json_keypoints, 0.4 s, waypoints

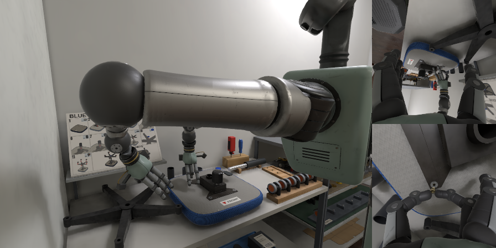R 667 -62 92, -1 0 -100, -84 54 1, 5, tips 0 -13 129, 23 91 137, 0 9 130, -23 91 138. L 523 290 223, 7 -54 -84, 99 13 0, 126, tips 0 76 145, 23 -74 147, 0 -74 147, -23 -74 147. Base. Camera -57 690 568, 69 -70 -17, -71 -70 -2
{"right": {"points": [668.6, -62.4, 211.8, 677.7, -69.1, 91.7, 656.7, -55.6, 91.9], "thumb": [0.0, -13.5, 128.8], "index": [23.0, 91.4, 137.3], "middle": [0.0, 9.1, 130.4], "ring": [-23.0, 91.4, 138.3]}, "left": {"points": [514.9, 355.3, 323.5, 595.6, 300.1, 222.6, 450.8, 280.6, 223.3], "thumb": [0.0, 75.7, 144.9], "index": [23.0, -74.0, 146.6], "middle": [0.0, -74.0, 146.6], "ring": [-23.0, -74.0, 146.6]}, "base": [0.0, 0.0, 0.000]}

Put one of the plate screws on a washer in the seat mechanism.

{"right": {"points": [668.2, -62.3, 209.8, 675.6, -67.8, 89.7, 658.8, -57.0, 89.8], "thumb": [0.0, -10.5, 127.8], "index": [23.0, 90.4, 138.3], "middle": [0.0, 7.1, 130.3], "ring": [-23.0, 94.6, 135.8]}, "left": {"points": [514.8, 355.6, 323.4, 595.5, 300.3, 222.5, 450.7, 280.8, 223.3]}, "base": [0.2, 0.2, -0.001]}
